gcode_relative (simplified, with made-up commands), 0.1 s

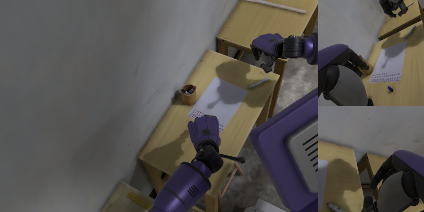R 549 -722 838, 6 -4 -100, 81 -58 7, 12, tips 29 55 195, 30 110 198, 11 76 129, -17 71 116, -38 69 104. L 590 -220 838, 18 -20 -96, -51 82 -26, 121, tips 26 19 216, 27 -180 218, 11 -76 130, -17 -70 116, -37 -68 104. Camera 194 469 2432, 37 -39 -85, -85 -51 -14

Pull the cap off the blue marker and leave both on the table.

T1 G91 G1 X2.0 Y-1.2 Z6.0 A-0.2 B-0.8 C0.0 S11.4
T2 G91 G1 X-0.8 Y2.9 Z5.0 A-0.9 B-0.9 C0.2 S121.2
